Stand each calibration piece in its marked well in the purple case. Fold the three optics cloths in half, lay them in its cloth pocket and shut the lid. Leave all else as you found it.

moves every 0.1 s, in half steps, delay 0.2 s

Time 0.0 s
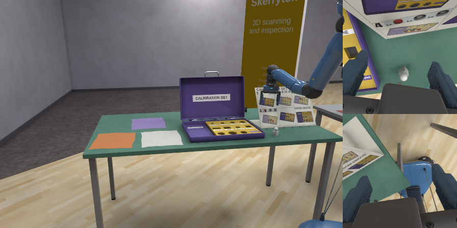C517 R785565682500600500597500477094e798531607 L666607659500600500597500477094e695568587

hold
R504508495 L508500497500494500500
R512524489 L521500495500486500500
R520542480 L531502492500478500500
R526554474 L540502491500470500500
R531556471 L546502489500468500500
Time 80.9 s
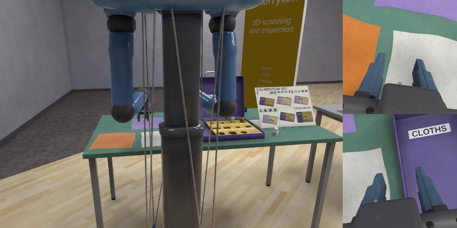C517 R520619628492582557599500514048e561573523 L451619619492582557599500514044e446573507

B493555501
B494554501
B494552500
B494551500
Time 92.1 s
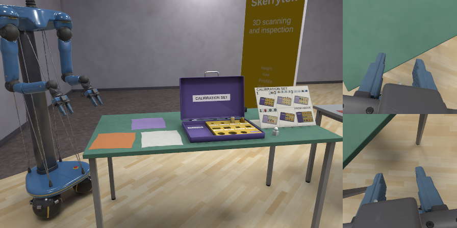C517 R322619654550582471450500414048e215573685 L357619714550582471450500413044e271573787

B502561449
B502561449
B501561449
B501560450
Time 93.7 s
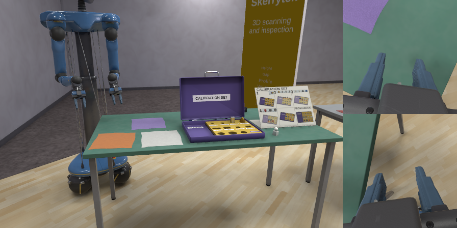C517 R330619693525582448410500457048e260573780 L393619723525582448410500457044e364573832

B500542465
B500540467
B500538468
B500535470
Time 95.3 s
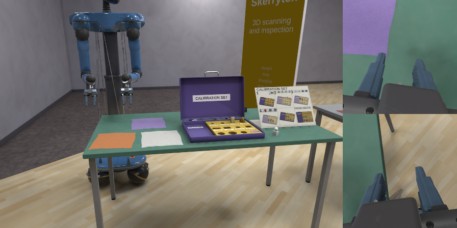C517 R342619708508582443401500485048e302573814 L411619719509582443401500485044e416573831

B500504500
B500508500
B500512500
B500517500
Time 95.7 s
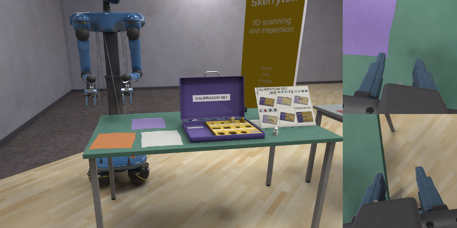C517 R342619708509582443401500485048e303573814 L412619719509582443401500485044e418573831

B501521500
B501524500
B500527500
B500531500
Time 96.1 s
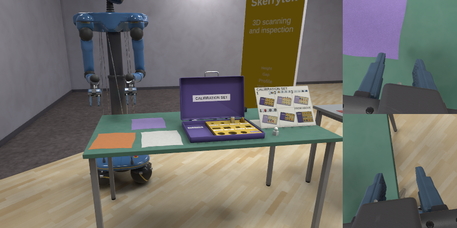C517 R351619710509582443401500485048e310573815 L420619720509582443401500485044e425573832

B501535500
B501538500
B500541500
B501544500
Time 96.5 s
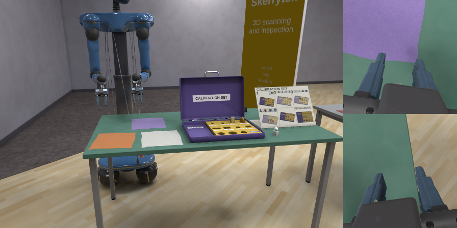C517 R365619712509582443401500485048e324573817 L434619722509582443401500485044e439573834

B501547500
B501549500
B501552500
B501554501
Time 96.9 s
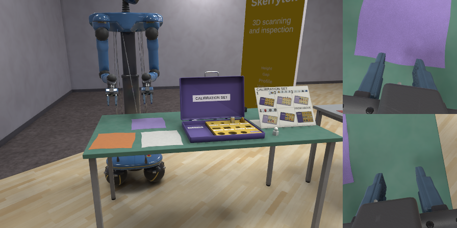C517 R385619714509582443401500485048e343573819 L454619724509582443401500485044e458573837

B501556501
B501557500
B501558500
B501560500
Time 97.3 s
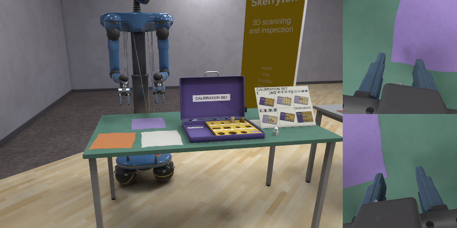C517 R409619717509582443401500485048e367573822 L479619728509582443401500485044e482573840

B501561500
B501561500
B501561500
B501562500
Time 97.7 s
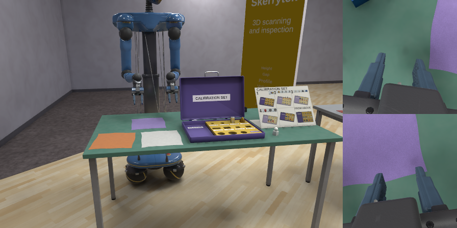C517 R436619721509582443401500485048e394573826 L505619731509582443401500485044e508573843

B501562500
B501561500
B501560500
B501559500
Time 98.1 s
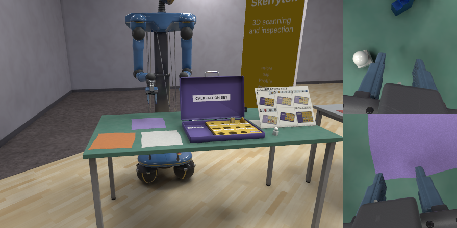C517 R464619725509582443401500485048e421573830 L533619735509582443401500485044e536573847

B501558500
B501556500
B501555500
B501553500
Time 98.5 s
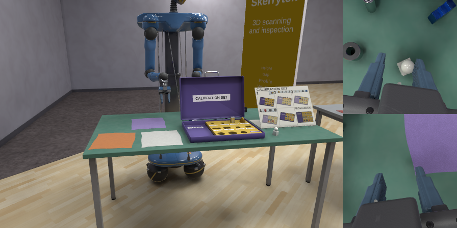C517 R490619728508582443401500485048e447573833 L559619738509582443401500485044e562573851

B501550500
B501548500
B501545500
B501543500
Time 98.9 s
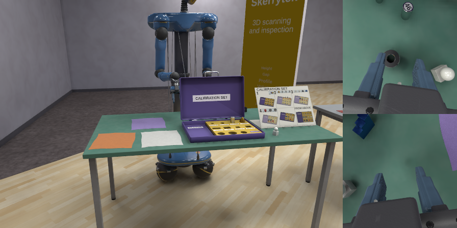C517 R513619731508582443401500485048e471573836 L582619742508582443401500485044e586573854

B500539501
B500536501
B501533500
B501530499
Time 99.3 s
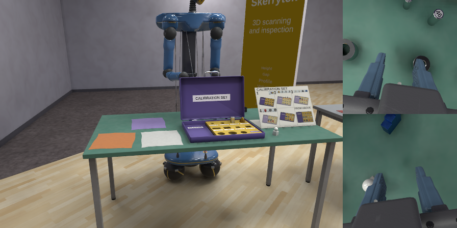C517 R532619734508582443401500485048e490573839 L601619744509582443401500485044e605573856

B500525500
B500522500
B500518500
B500514500
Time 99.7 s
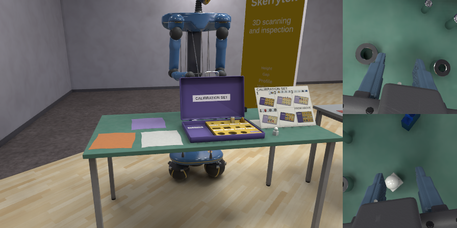C517 R544619735508582443401500485048e503573841 L613619746509582443401500485044e618573858

B500510500
B501506500
hold
hold
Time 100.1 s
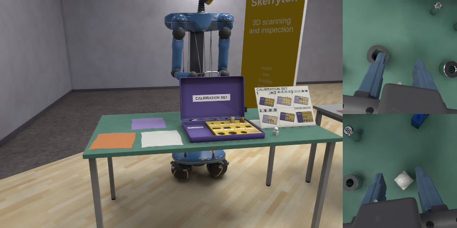C517 R550619736508582443401500485048e510573842 L619619747509582443401500485044e624573859

hold
hold
hold
hold
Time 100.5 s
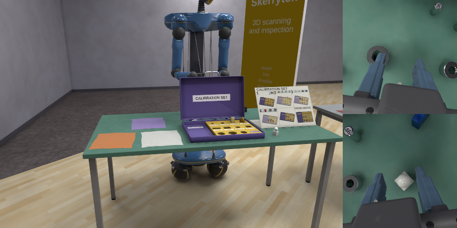C517 R549619736509582443401500485048e510573842 L619619746509582443401500485044e625573859

hold
hold
hold
R515504490
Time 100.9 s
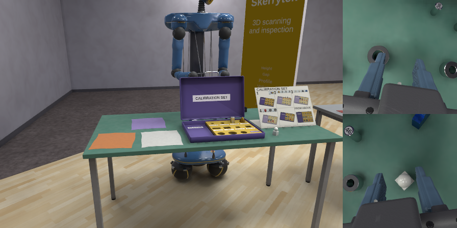C517 R550619736509582443401500485048e510573842 L619619746509582443401500485044e625573859

R531510478
R546516467
R555518461
R559518458500502500500
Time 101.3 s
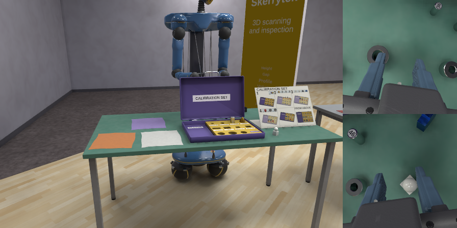C517 R554621733509582443401500485048e512574838 L619619747509582443401500485044e625573859

R557520459
R558518461
R558518461
R557520459
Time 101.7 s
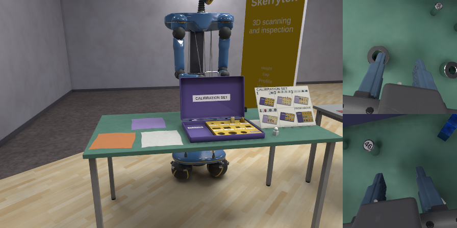C517 R567626723508582443401500486048e518574826 L619619746509582443401500485044e625573859

R554522459
R544528459
R535536460
R522542462
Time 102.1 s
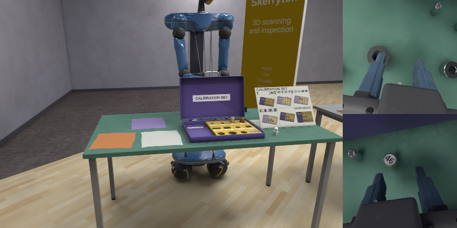C517 R579631714508582443401500486048e527572813 L619619746509582443401500485044e625573859

R510544466
R503538473
R502528482
R500514490
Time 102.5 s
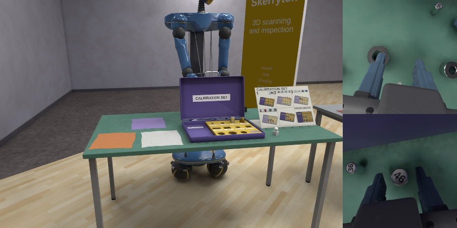C517 R583640705508582443401500486048e535569803 L619619746509582443401500485044e625573859

R500504497500502500500
hold
hold
hold
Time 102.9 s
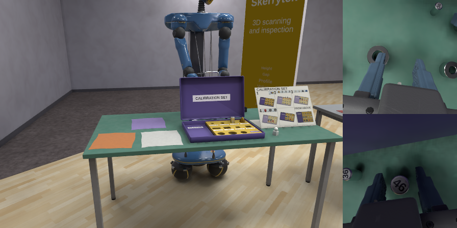C517 R584643703507582443401500487048e537567799 L619619746509582443401500485044e625573859

R498500501500500500460
R500500500500500500460
R500498500500500500460
R500498500500500500460
R498500501500500500471
hold
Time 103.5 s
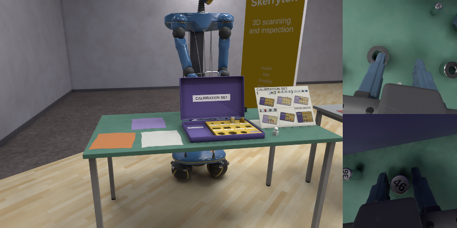C517 R584643703507582443401500487030e537567799 L619619746509582443401500485044e625573859

hold
hold
R497484510
R493466517 L499500498
R490450524 L493504483
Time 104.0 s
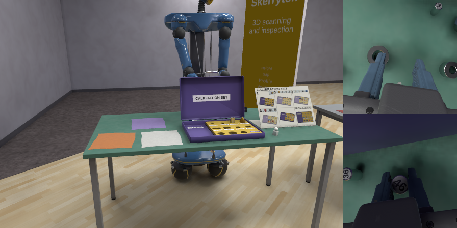C517 R583643704507582443401500487025e537567799 L619619746509582443401500485044e625573859

R483446532500498500500 L486510466
R470454536 L480516451
R456466539 L476520439500502500500
R450474540 L474520433
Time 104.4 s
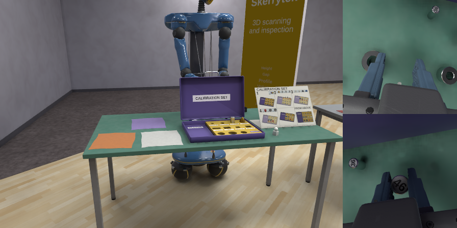C517 R580632710508582443401500486025e532571807 L617621741509582443401500485044e624574855

R447478543 L472520434
R445480544 L474520435
R445478544 L474520435500502500500
R445478544 L474520435
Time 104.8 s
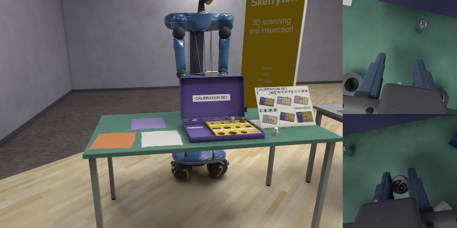C517 R569627720508582443401500486025e523574819 L611626726508582443401500485044e622574840

R445480544 L475522437
R449482539 L480526441
R454482535 L485534444
R463486531 L494542453
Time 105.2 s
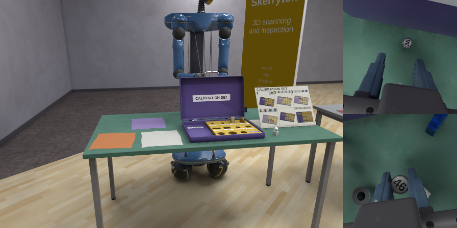C517 R557622730508582443401500486025e515574832 L605631712508582443401500486044e618572824

R473490521 L501544460500502500497
R488494511 L505538472
L504528482
L503514490
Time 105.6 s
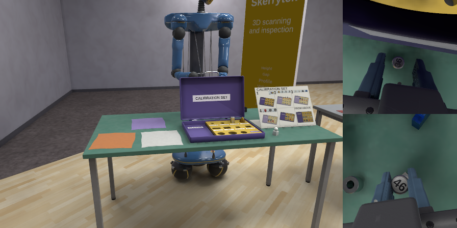C517 R550619736508582443401500486025e511574841 L604641701508582443401500487043e615567810

R498498501
R498498501
L500500503
L500500503500500500460
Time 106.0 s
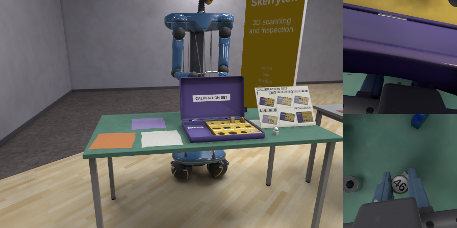C517 R550619736508582443401500486025e510573841 L604643699508582443401500487041e615565805

L500500500
hold
hold
hold
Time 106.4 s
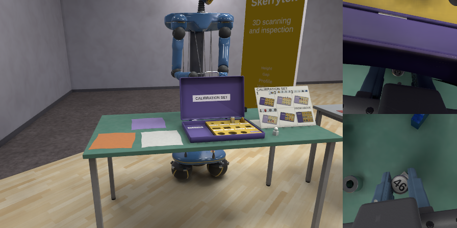C517 R549619736508582443401500486025e510573841 L604644699508582443401500487041e615565805

hold
hold
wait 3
L498482511
L497464524500498500500
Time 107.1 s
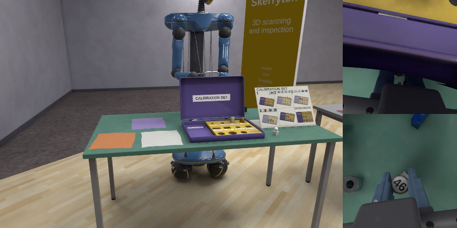C517 R550619736508582443401500486025e510573841 L604644699508582443401500487019e615565805

L498454536
L503450545
L509458555
L516468560
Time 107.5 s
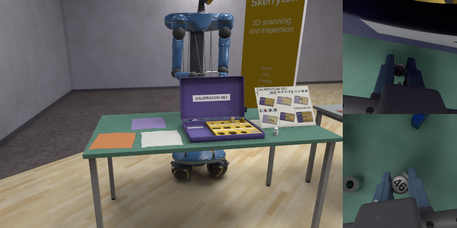C517 R549619735508582443401500486025e510573841 L604637704508582443401500486019e616568813

L522474565
L525478566
L526478567
L526478567
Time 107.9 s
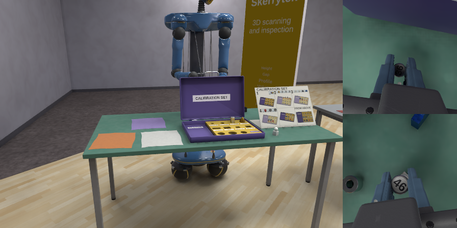C517 R549619736508582443401500486025e510573841 L607629717508582443401500486019e619573828

L525478566
L524478564
L524478561
L523480557
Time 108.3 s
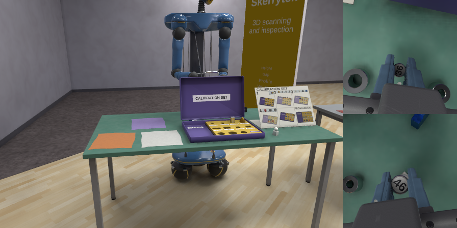C517 R550619736508582443401500486025e510573841 L613624732508582443401500486019e623574844

L518486546
L510490532
L506494515
hold
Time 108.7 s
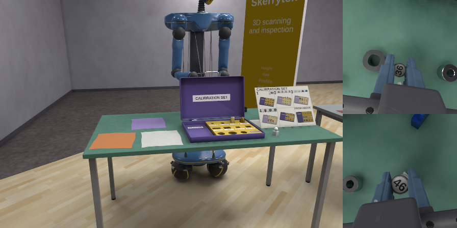C517 R550619736508582443401500486025e510573841 L618620744508582443401500486019e625574857

L500500500
hold
hold
B500498500
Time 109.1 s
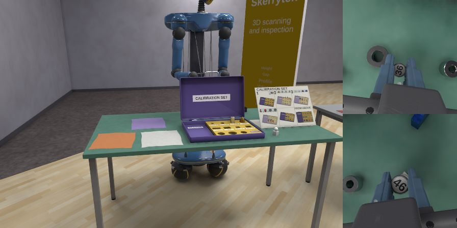C517 R549619736508582443401500486025e510573841 L619619746508582443401500486019e625573859

B500494500
B500490500
B500486500
B500482500
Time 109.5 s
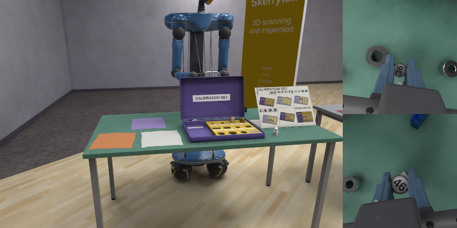C517 R549619736508582443401500486025e509573841 L618619746508582443401500486019e624573859

B500478500
B500475499
B499471499
B499468500
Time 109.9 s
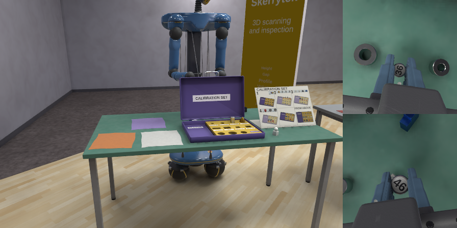C517 R541619734508582443401500486025e502573840 L610619745508582443401500486019e616573857

B500464500
B500461500
B500457500
B500455499
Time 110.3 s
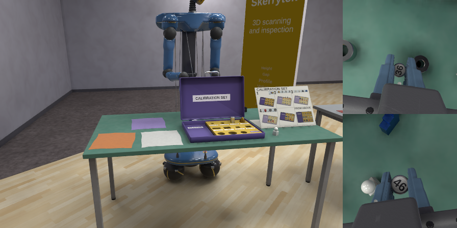C517 R527619733508582443401500486025e488573838 L596619743508582443401500486019e602573855

B500452499
B499450500
B499448500
B500446499
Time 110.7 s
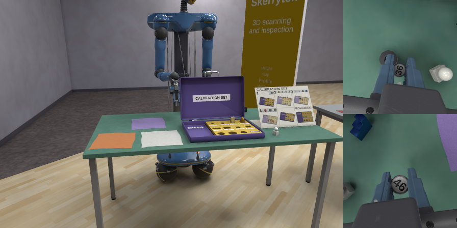C517 R506619729508582443401500486025e468573835 L576619740508582443401500487019e582573852

B500444499
B499443499
B499442499
B500441500
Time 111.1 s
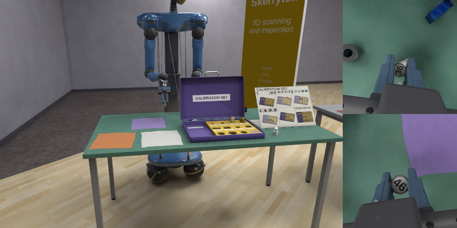C517 R482619726507582443401500487025e444573832 L552619737508582443401500487019e558573849

B500440500
B499439499
B499439499
B500440499
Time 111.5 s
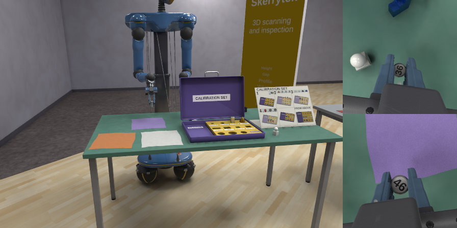C517 R456619723507582443401500487025e417573828 L525619733508582443401500487019e532573845

B500440499
B500441500
B500442500
B499443499
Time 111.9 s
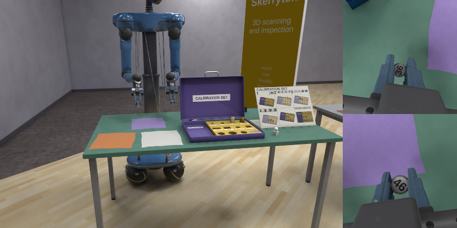C517 R428619719507582443401500487025e391573825 L498619729508582443401500487019e505573841

B499444499
B500446500
B500448500
B499450499
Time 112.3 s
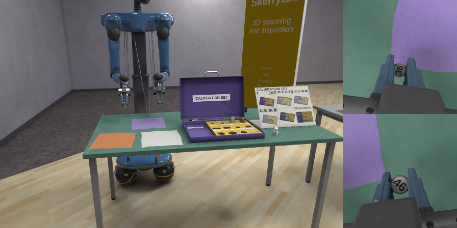C517 R403619716507582443401500487025e365573822 L472619725507582443401500487019e480573838

B499452499
B500456500
B500459500
B500461499
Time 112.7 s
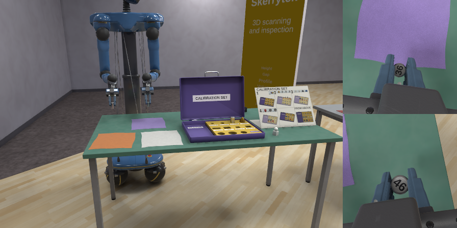C517 R380619713507582443401500487025e343573819 L449619722507582443401500487019e457573835

B500464499
B500468500
B500472500
B500475500
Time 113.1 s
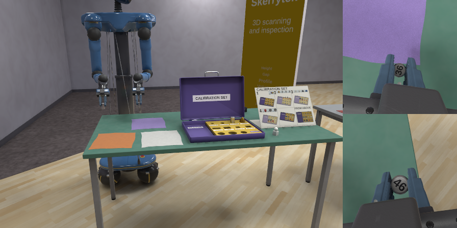C517 R363619710507582443401500487025e325573816 L432619720507582443401500488019e440573832

B500479500
B499483500
B499487500
B500491500
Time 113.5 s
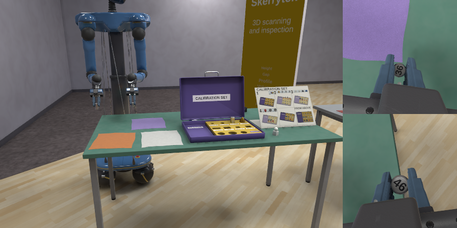C517 R352619709507582443401500487025e314573815 L421619718507582443401500488019e429573831

B501495500
hold
B500497502
B500494504
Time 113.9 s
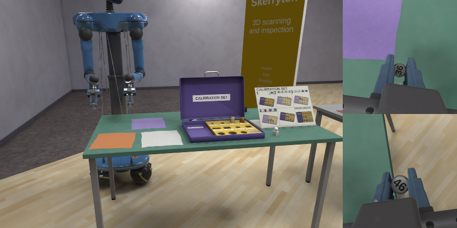C517 R347619708507582443401500487025e310573814 L416619718507582443401500488019e425573830

B500491507
B500488510
B500484513
B501481516
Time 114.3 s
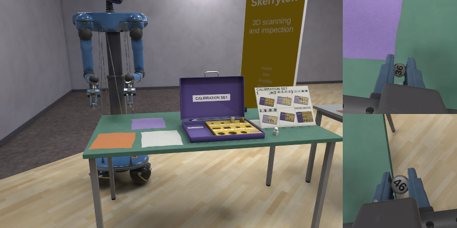C517 R347619708508582443401500486025e308573813 L416619718508582443401500486019e422573831

B501478519
B501476521
B502473524
B502469526
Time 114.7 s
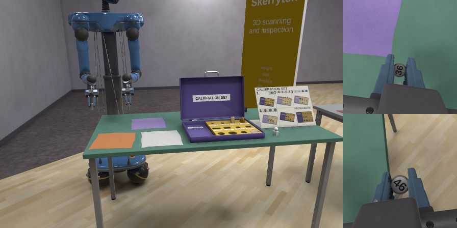C517 R345619705510582444402500481025e300573809 L413619719511582444402500482019e414573832

B502466528
B502464531
B502461533
B502458535
